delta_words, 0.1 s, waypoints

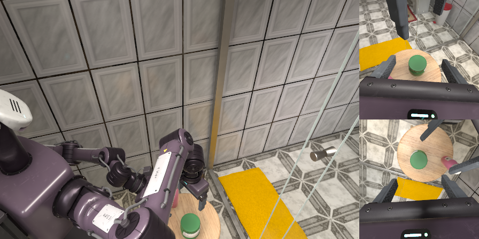R 30 816 473, 0 100 0, -65 0 76, 94. L -41 868 487, 82 56 -15, -18 0 -98, 98. Camera 1530, -1 69 72, 100 1 0

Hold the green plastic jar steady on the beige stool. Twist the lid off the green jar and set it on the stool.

R right 0 ccw 1 L down 2
